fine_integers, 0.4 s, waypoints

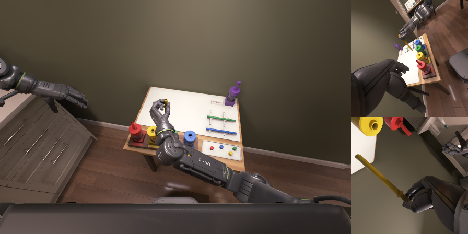R 472 40 1151, 92 -39 0, 39 92 0, 7, tips 13 31 105, 17 51 105, 4 50 105, -8 33 56, -18 33 50. L 437 391 1167, 0 1 -100, -26 97 0, 81, tips 13 10 103, 18 -89 104, 3 -90 105, -11 -90 102, -24 -88 86. Base. Head 0 55. Camera 125 2 1558, 57 0 -82, 0 -100 0
47193,3962,115062,3163,15499,-3160,720,1297,3077,10456,1719,5087,10512,409,5027,10454,-792,3349,5580,-1775,3308,5040,43699,39119,116741,-4133,31097,83,8060,1266,1037,10330,1773,-8906,10425,337,-8955,10524,-1054,-9011,10210,-2366,-8789,8573,0,0,0,4,9601

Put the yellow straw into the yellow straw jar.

44316,11395,114810,1640,15624,-1695,0,1338,4220,10079,1695,4483,10310,420,4436,10213,-796,3348,5586,-1738,3322,5008,43703,39092,116750,-4280,31126,53,8060,1266,1037,10330,1773,-8906,10425,337,-8955,10524,-1054,-9011,10210,-2367,-8789,8573,35,40,1,60,9591
